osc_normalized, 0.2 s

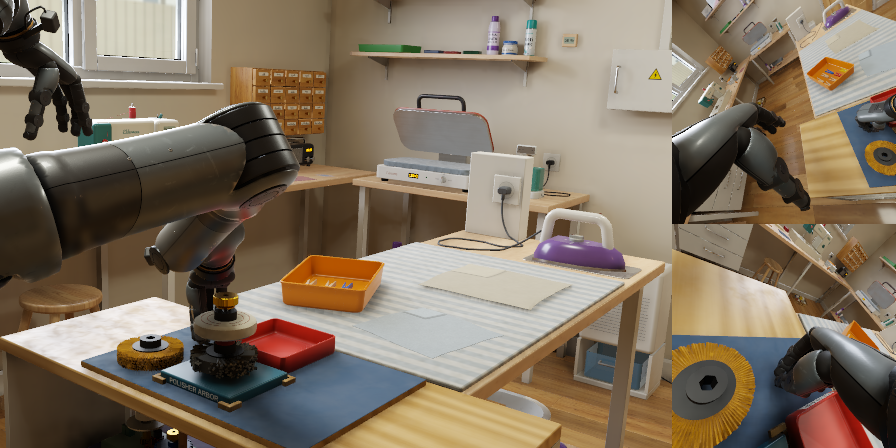R 698 -128 871, -1 0 -100, 89 46 -1, 0, tips 17 41 124, 24 53 124, 6 50 124, -13 41 61. L 616 74 1193, 0 0 -100, -100 0 0, 96, tips 17 13 122, 29 -106 123, 6 -107 125, -18 -107 121. Camera -351 -669 1291, 94 29 -19, 30 -95 4

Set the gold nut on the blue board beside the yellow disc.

[0.000, 0.000, 0.017, 0.000, 0.000, 0.000, 1.00, 0.000, 0.000, 0.000, 0.000, 0.000, 0.000, 0.000, 0.000, 0.000, 0.000, 0.000, 0.000, 0.000, 0.000, 0.000, 0.000, 0.000, 0.000, -1.00, 0.000, 0.000, 0.000, 0.000, 0.000, 0.000, 0.000, 0.000, 0.000, 0.000, 0.000, 0.000]
